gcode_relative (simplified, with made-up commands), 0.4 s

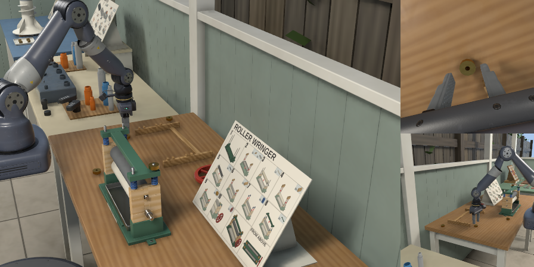R 502 182 48, 0 -1 -100, 12 99 -1, 45. Base. Camera 15 -1758 898, 35 84 -41, 92 -39 -1

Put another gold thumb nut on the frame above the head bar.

G91 G1 X0.0 Y-0.4 Z-30.1
